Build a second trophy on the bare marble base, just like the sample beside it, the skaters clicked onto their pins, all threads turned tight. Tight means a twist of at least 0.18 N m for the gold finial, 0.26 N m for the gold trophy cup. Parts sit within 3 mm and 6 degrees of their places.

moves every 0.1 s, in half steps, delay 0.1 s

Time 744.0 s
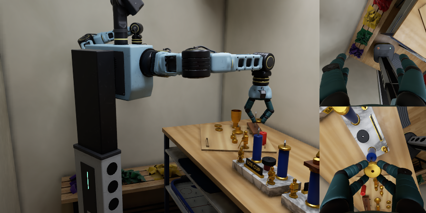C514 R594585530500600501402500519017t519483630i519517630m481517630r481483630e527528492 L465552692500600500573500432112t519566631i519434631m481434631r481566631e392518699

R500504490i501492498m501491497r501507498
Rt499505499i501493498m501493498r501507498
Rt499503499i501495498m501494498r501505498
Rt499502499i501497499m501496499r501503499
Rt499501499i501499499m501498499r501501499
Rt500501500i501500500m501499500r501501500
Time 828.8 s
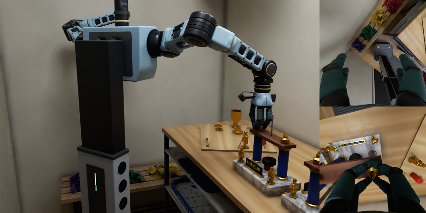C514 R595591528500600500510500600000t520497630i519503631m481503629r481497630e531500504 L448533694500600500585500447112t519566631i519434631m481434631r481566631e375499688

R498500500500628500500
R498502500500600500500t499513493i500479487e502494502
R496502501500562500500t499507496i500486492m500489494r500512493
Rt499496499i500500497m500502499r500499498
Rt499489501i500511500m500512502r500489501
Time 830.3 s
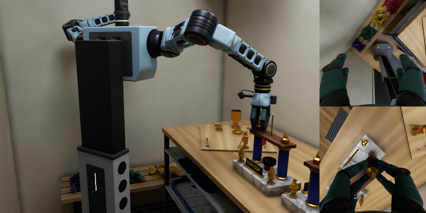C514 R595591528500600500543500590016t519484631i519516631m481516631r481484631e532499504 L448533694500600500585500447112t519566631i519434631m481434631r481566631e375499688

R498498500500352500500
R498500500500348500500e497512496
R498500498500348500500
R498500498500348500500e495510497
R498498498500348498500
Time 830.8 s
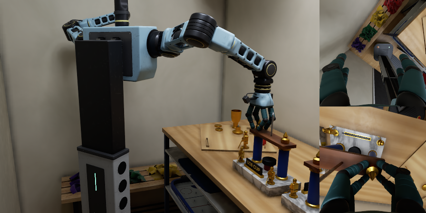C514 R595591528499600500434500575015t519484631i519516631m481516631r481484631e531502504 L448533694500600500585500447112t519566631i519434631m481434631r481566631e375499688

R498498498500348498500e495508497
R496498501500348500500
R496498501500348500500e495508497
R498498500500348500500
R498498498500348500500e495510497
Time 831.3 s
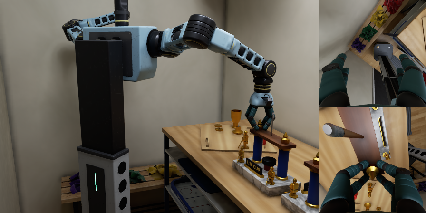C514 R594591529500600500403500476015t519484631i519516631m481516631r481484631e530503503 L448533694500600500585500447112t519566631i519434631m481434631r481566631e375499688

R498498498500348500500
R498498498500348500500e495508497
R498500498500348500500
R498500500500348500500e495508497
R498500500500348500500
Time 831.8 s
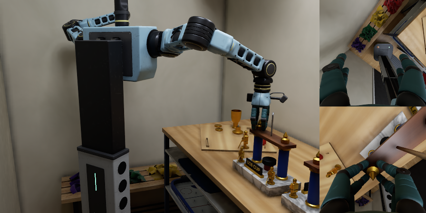C514 R594591528500600499476499403015t519484631i519516631m481516631r481485631e530504503 L448533694500600500585500447112t519566631i519434631m481434631r481566631e375499688

R498498500500348500500e498506498
R498498498500348500500
R498498498500348500500e493504497
R498498498500348500500
R498498498500348500500e498508498
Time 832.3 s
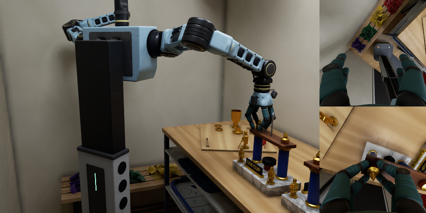C514 R594591528500600499575499434015t519484631i519516631m481516631r481485631e529505502 L448533694500600500585500447112t519566631i519434631m481434631r481566631e375499688

R498498498500352500500
R498498500500372500500
R498500500500400500500e498506498
R498500500500438500500
hold
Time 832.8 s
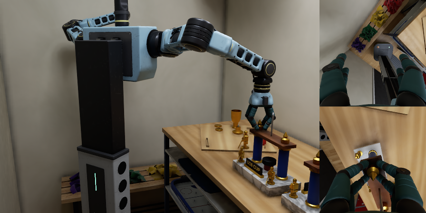C514 R594591529501600500599499513015t519484631i519516631m481516631r481484631e529506502 L448533694500600500585500447112t519566631i519434631m481434631r481566631e375499688

R498498498
hold
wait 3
R498498498500500502500t500505500i500495500m500495500r500505500
hold
Rt500505500i500495500m500495500r500505500
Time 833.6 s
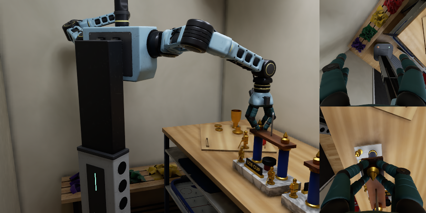C514 R594591528500600500599500517012t519486631i519514631m481514631r481486631e529506502 L448533694500600500585500447112t519566631i519434631m481434631r481566631e375499688

Rt500505500i500495500m500495500r500505500
Rt500505500i500495500m500495500r500505500
Rt500505500i500495500m500495500r500505500
R498500498500504500500t500504500i500495500m500495500r500505500
R498500498500524500500t500504499i500494498m500494498r500506498
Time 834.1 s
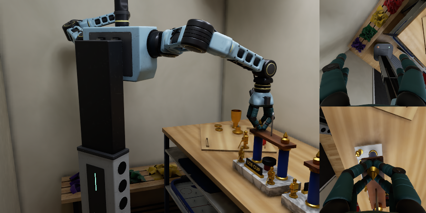C514 R594591528500600500599500517000t519493631i519508631m481508631r481492631e529506502 L448533694500600500585500447112t519566631i519434631m481434631r481566631e375499688

R498500498500552500500t500510495i500485493m500486493r500514493
R498500500500590500500t500514493i500479489m500479489r500521489e500498500
R498498500500622500500t500511495i500483492m500484492r500516492
R498498500500640500500t499510495i500484491m500484491r500514492e500498500
R496498501500648498500t499511494i500482490m500482490r500516491
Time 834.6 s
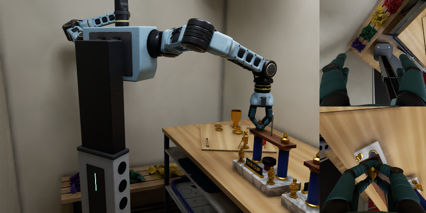C514 R594591528499600500594501465000t520497630i519503630m481504630r481498630e529505502 L448533694500600500585500447112t519566631i519434631m481434631r481566631e375499688

R496498501500652498500t499513493i500480488m500480488r500518489e496498499
R498498498500652500500
R498498498502652500500e496498499
R498498498500652500500
R498498498500652500500e502496502
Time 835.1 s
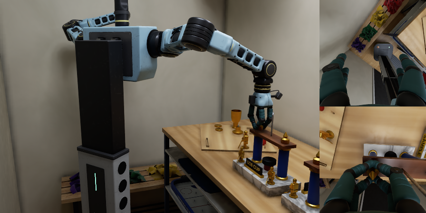C514 R594591528500600501513501401000t520497630i519504630m481504630r481498630e529505503 L448533694500600500585500447112t519566631i519434631m481434631r481566631e375499688

R498498498500652500500
R498498498500652500500e502496502
R498498498500652500500
R498498498500652500500e502496502
R496498499500652500500
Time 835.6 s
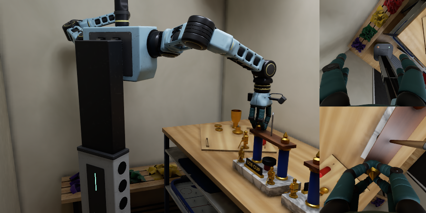C514 R594591528500600500418500442000t520497630i519504630m481504630r481498630e530503503 L448533694500600500585500447112t519566631i519434631m481434631r481566631e375499688

R496498499500652500500e502496502
R496498499500654500500
R496498499500654500500e502496502
R496498499500652500500
R496498499500652500500e502496502
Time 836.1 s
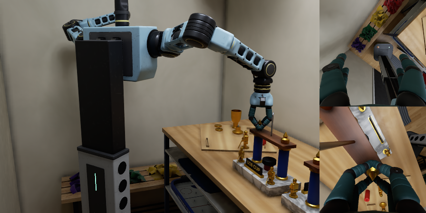C514 R595591528500600500411501546000t520497630i519504630m481504630r481498630e530502503 L448533694500600500585500447112t519566631i519434631m481434631r481566631e375499688

R496498499500652500500
R496498499502652500500e505494503
R496498499502652500500
R496498499500652500500e505494503
R496498499500648500500
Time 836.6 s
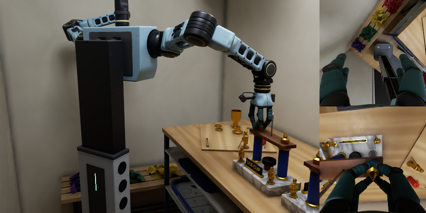C514 R595591528500600500499500600000t520497630i519504630m481504630r481498630e531500504 L448533694500600500585500447112t519566631i519434631m481434631r481566631e375499688

R496498501500628500500
R496498501500600500500e500492502
R496498501500562500500t499507496i500487492m500487492r500511493
Rt499496499i500501498m500501498r500497499
Rt499488501i500511501m500510501r500487502
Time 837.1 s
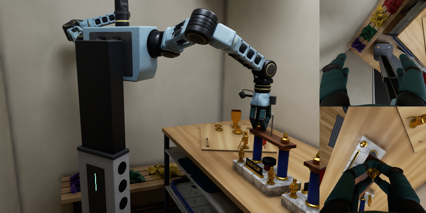C514 R595591528500600500569501573000t520497630i519503630m481504630r481498629e532499505 L448533694500600500585500447112t519566631i519434631m481434631r481566631e375499688

Rt499487501i500513501m500512501r500485502
Rt499488502i500514502m500513502r500485503
Rt500495501m500508501r500489501
Rt500499500i500503500m500502500r500497500
R500500498502496500500t500501500i500499500m500499500r500501500
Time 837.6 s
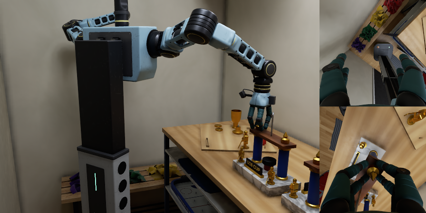C514 R594591528500600500570501571018t519483631i519517631m481517631r481482631e532499505 L448533694500600500585500447112t519566631i519434631m481434631r481566631e375499688

R500500498502476500500
R498500498500450500500t500501500
R498498498500412498500e495506497
R498498500500380498500
R498498500500360500500e493516493
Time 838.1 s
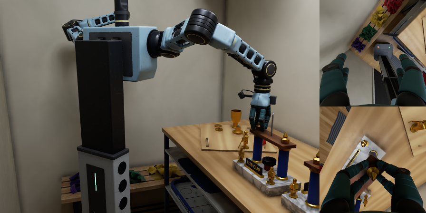C514 R594591528500600500544500590015t519484631i519516631m481516631r481484631e531499504 L448533694500600500585500447112t519566631i519434631m481434631r481566631e375499688

R498498500500350500500
R498500498500348500500
R498500498500348500500e495508497
R498500498500348500500
R498498498500348498500e495510497
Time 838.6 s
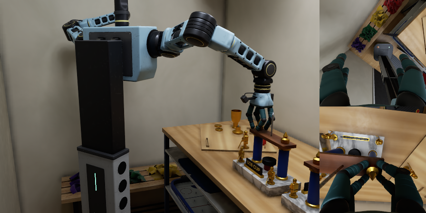C514 R594591528500600500443500582015t519484631i519516631m481516631r481484631e531502504 L448533694500600500585500447112t519566631i519434631m481434631r481566631e375499688

R498498498500348498500
R498498500500348498500e493510495
R498498500498348500500
R498498500498348500500e500510498
R498500500500348500500
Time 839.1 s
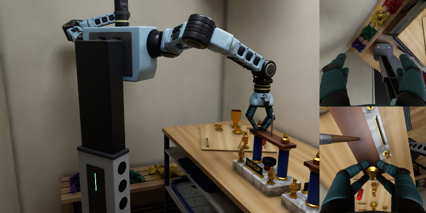C514 R594591528500600500401500487015t519484631i519516631m481516631r481484631e530503503 L448533694500600500585500447112t519566631i519434631m481434631r481566631e375499688

R498500498500348500500e495510497
R498498498500348500500
R498498498500348500500e495508497
R498498500500348500500
R498500500500348500500e495508497
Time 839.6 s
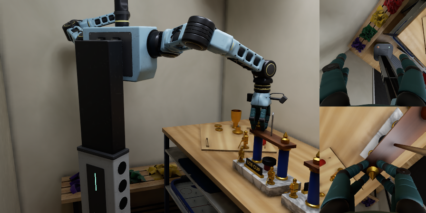C514 R594591528500600500456500410015t519484631i519516631m481516631r481484631e530504503 L448533694500600500585500447112t519566631i519434631m481434631r481566631e375499688

R498500500500348500500
R498498498500348500500e498508498
R498498498500348500500
R498498498500348500500e498506498
R498500498500348500500
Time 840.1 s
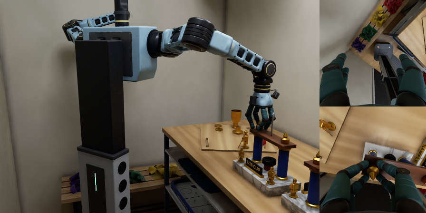C514 R594591528500600500567500426015t519484631i519516631m481516631r481484631e529505503 L448533694500600500585500447112t519566631i519434631m481434631r481566631e375499688

R498500498500352500500e498506498
R498500498500374500500
R498498500500400500500
R498498500500438500500
hold
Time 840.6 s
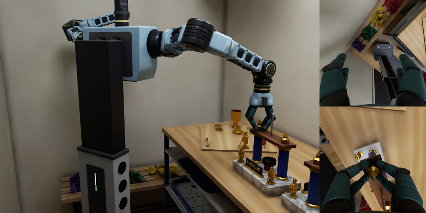C514 R594591528500600500600500508015t519484631i519516631m481516631r481484631e529505502 L448533694500600500585500447112t519566631i519434631m481434631r481566631e375499688

hold
hold
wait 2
Rt500505500i500495500m500495500r500506500
hold
Rt500505500i500495500m500495500
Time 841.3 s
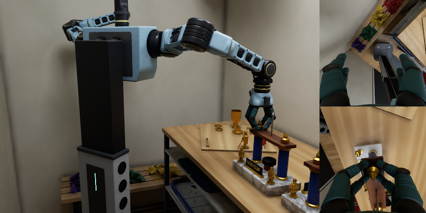C514 R594591528500600500599500516011t519486631i519514631m481514631r481486631e529505502 L448533694500600500585500447112t519566631i519434631m481434631r481566631e375499688

Rt500505500i500495500m500495500r500506500
Rt500505500i500495500m500495500r500506500
Rt500505500i500495500m500495500r500506500
R498498498500504500500t500504500i500495500m500495500
R498498498500524500500t500505498i500492497m500492497r500509496e498506498
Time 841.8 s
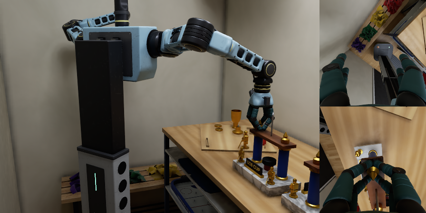C514 R594591528500600500599500516000t519493631i519508632m481508632r481493632e529505502 L448533694500600500585500447112t519566631i519434631m481434631r481566631e375499688

R498498498502552500500t500510495i500484492m500484492r500516492
R498500500502590500500t500512494i500481490m500482490r500519490
R498498500502622500500i500485492m500485492r500515492e500498500
R498498500500640500500i500486492m500485492r500514492
R498498500500648500500t499511495i500484491m500483491r500517491e500498500
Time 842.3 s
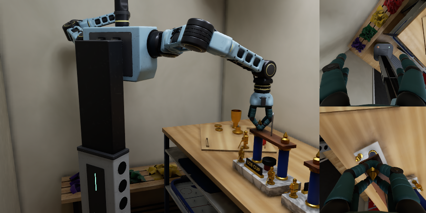C514 R594591528500600500593500464000t520497630i519503630m481504630r481498630e529505502 L448533694500600500585500447112t519566631i519434631m481434631r481566631e375499688

R498498500500652500500t499512494i500481489m500481489r500519489
R498498500500652500500t499513493m500480488r500519488e500500500
R498498498500652500500
R498498498500652500500r500519488
R498498498500652500500i500480488e502496502
